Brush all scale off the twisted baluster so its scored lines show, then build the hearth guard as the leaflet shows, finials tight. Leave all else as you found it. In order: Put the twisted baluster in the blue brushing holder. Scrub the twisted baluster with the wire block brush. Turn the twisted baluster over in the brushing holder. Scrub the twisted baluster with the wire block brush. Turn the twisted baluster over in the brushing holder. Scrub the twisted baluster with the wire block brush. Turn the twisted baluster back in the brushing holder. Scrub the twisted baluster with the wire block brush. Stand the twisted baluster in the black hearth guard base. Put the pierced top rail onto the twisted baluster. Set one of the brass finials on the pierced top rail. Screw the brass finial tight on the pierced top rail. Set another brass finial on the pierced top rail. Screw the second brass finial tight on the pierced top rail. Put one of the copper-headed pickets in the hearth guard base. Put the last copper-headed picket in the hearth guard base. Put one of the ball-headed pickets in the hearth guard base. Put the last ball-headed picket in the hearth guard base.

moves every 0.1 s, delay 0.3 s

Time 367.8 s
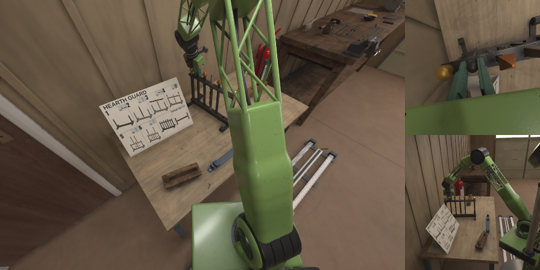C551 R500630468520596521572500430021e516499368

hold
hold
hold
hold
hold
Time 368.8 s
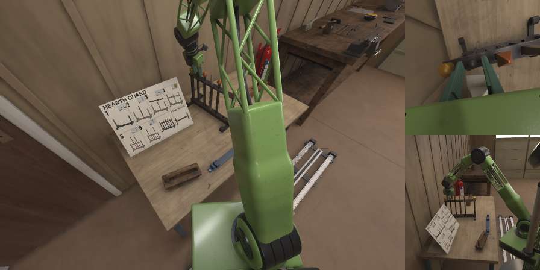C551 R499625467520596521572500430036e517498366

R549494518
R556503522500502500500
R557503521
R556502520500501499500
R556503521501502499500
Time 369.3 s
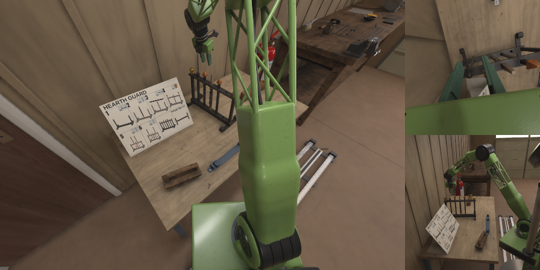C551 R515612473521596520570500429039e525493362

R556503521
R556502520
R556502521500501499500
R556502521500502499500
R556503521
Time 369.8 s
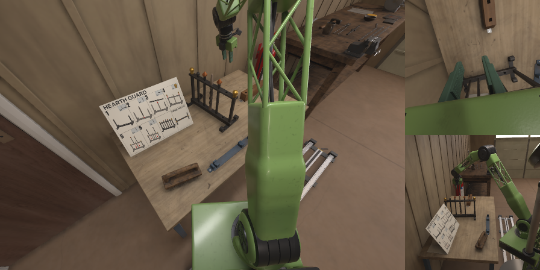C551 R547614484522596520568500427039e540497370

R556503521501501500500
R556503521501502500500
R556503521501502499500
R556502521
R555503520500501499500
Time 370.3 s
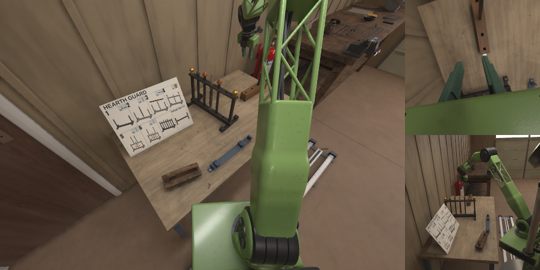C551 R575615495522595520567500425039e556503379

R546510517
R534514514501501500500
R518509508
hold
hold
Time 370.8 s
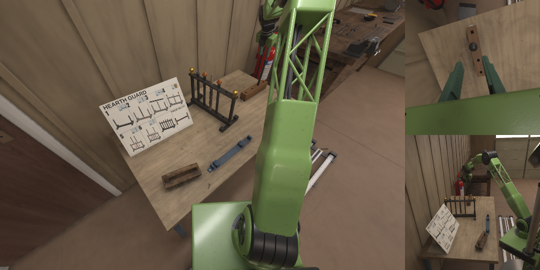C551 R607619506523595519565500424039e572514388

hold
R503510502
R506520504
R508525506
R507521505500500499500
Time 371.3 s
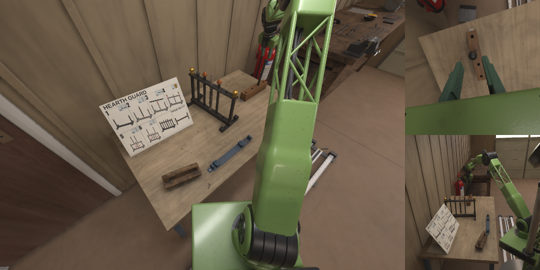C551 R610620508523595520564500423039e575516390

R504512503
R501506501
hold
hold
R499500500500500500461
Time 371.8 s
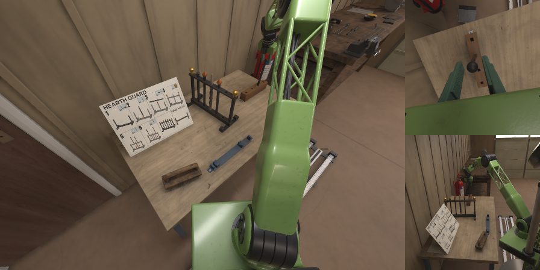C551 R613630510524595520564500423039e577522395

hold
hold
hold
hold
hold
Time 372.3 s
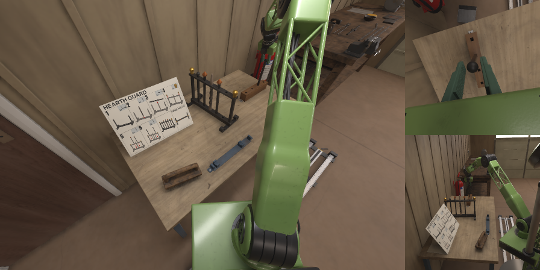C551 R613631510524595520564500423025e577522395

hold
hold
R500481500
R500462500
R498454497
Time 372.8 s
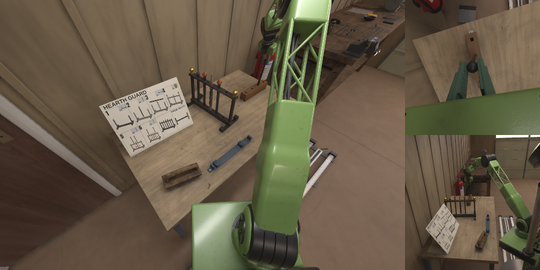C551 R613631510524595520564500423021e577522395

R494458494
R481465480
R469471465500499500500
R462474458500498500500
R461475458500498500500
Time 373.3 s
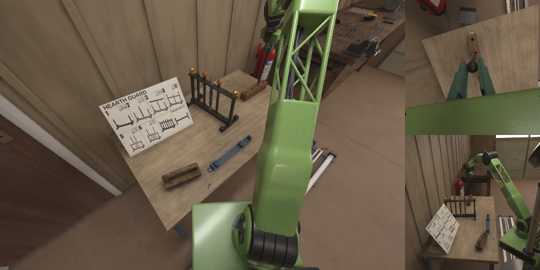C551 R611614509524595520564500423021e575515389

R461476457
R461476457499499501500
R461476457499498501500
R461476457500498500500
R461475457
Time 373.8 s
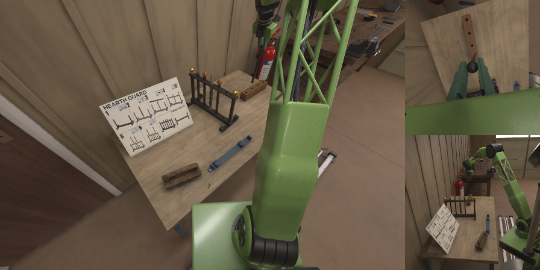C551 R589598485524595521566500425021e564495368

R461476457499499500500
R461476457499498500500
R461476457
R460476457500499501500
R461476458499498501500
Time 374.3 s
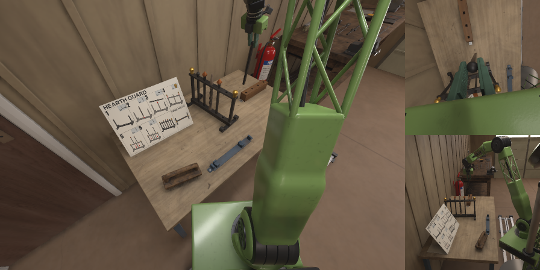C551 R568585461523595521569499427021e553480344

R461476457499498500500
R462479460
R471492469500499500500
R483505481
R492507492
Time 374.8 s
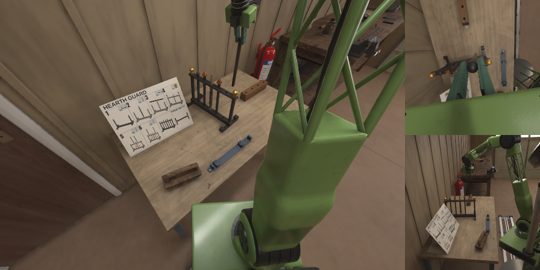C551 R546572437523595522571499430021e546469319

hold
hold
hold
R498503500
R496507500
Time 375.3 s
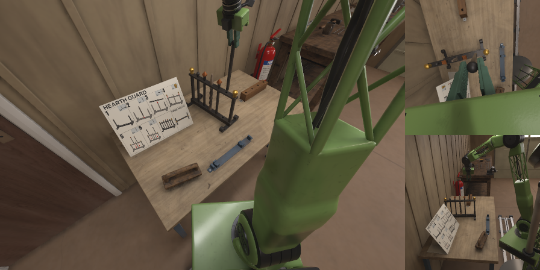C551 R539573430522595522572499430021e543467311

R497507500
R499506500
R500505500
R500505500
hold
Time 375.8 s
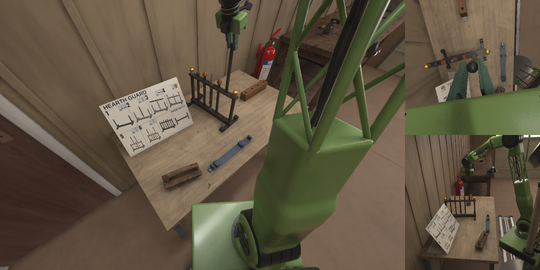C551 R538576430523595522572499430021e543467313

hold
hold
R500510500
R500522500
R500533500
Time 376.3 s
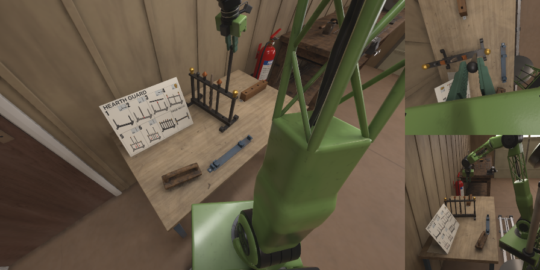C551 R539578430522595522572499430021e543468314

R500539499
R501542500
R501542500499500501500
R500542500
R501542500
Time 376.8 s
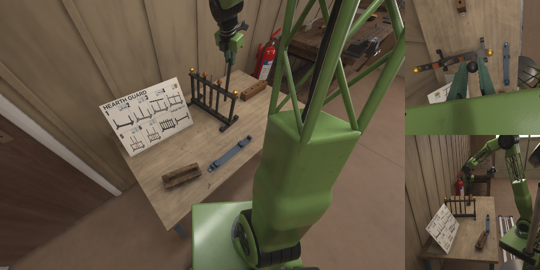C551 R539594430522595522572500430021e542470320

R501542500
R501538499
R500523499
hold
hold
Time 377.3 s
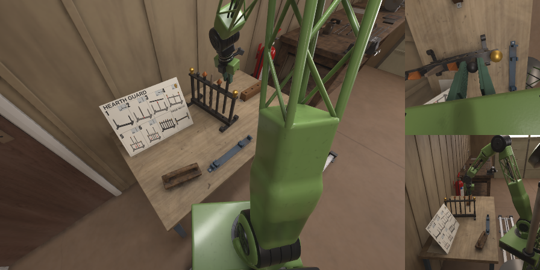C551 R539618430522595522572500430021e539476335

hold
R500503500
R500506500
R500506500
R500504500
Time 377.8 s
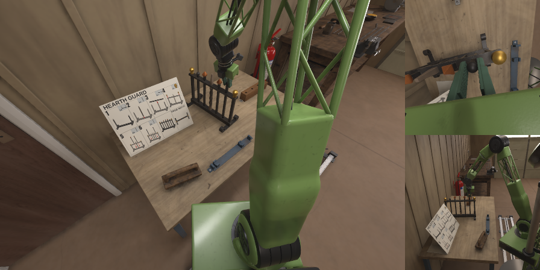C551 R539622430522595521572500430021e539477339

R500504500
R500504500
R500502499
hold
R500499500
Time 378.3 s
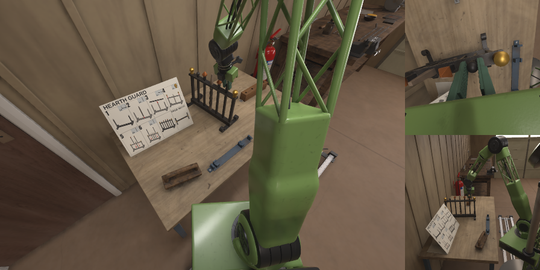C551 R539626430522595522572500430021e538479341

hold
R500500500
R500505500
R500510500
R500509500
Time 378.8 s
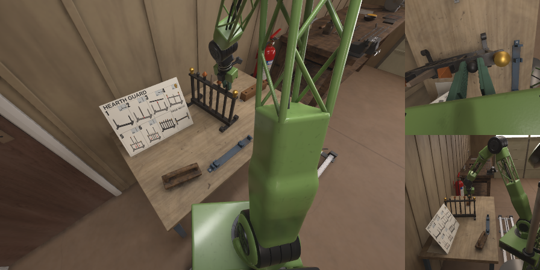C551 R539626430521595522572500430021e538479342

R500505499
hold
R500500500
hold
hold
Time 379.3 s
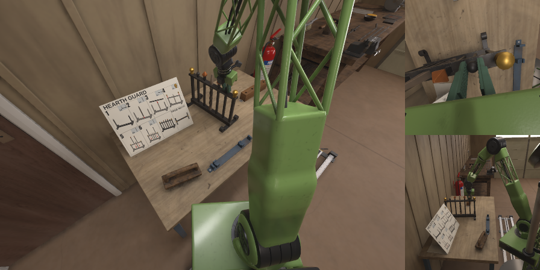C551 R539630430521595522572500430021e538480344

R500500500500500500515
hold
hold
hold
hold
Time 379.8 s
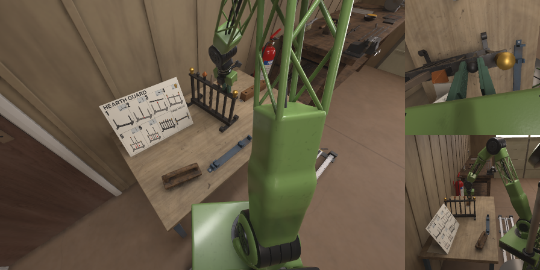C551 R539630430521595522572500430025e538480345

hold
hold
hold
R497485496
R495470490500500500534
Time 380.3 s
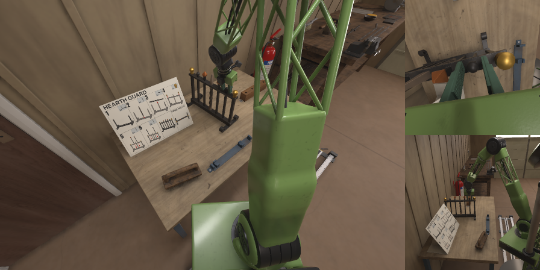C551 R539630430522595522572500430036e538480345

R498463478
R502466470
R505466463
R506466462
R507467461
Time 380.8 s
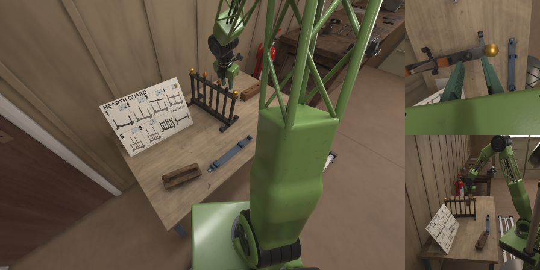C551 R538620425522595522572500430036e539475334

R507469464
R504481477
hold
R500501501
hold
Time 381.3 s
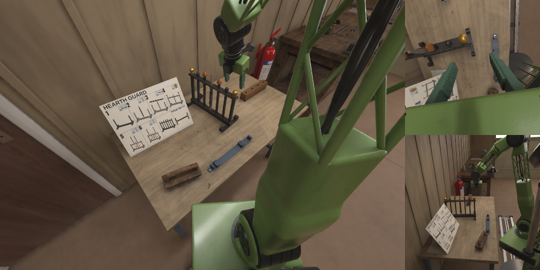C551 R541600404521595522572500430070e544465305

hold
hold
hold
hold
hold
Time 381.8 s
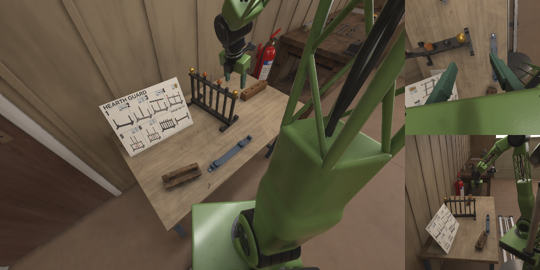C551 R542600403522595521572500430070e544465302

hold
hold
hold
hold
hold
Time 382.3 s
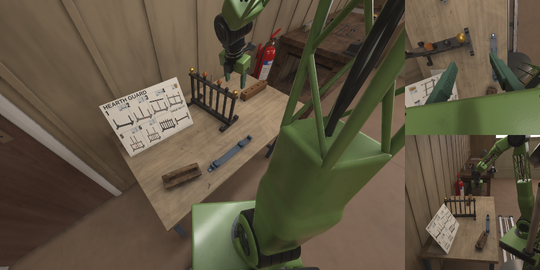C551 R542600403522595521572500430070e544465303

hold
hold
hold
hold
hold
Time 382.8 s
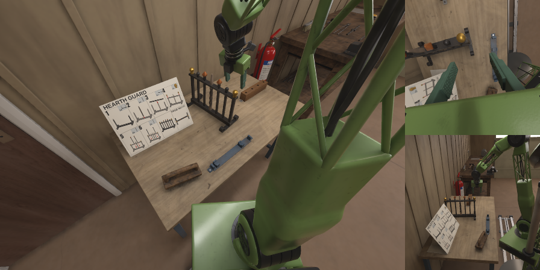C551 R542600403522595521572500430070e544465303

hold
hold
hold
hold
hold
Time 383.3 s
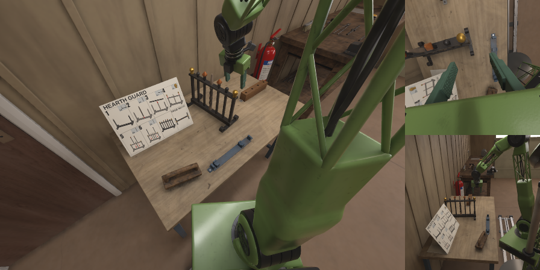C551 R542600403522595521572500430070e544465303

done
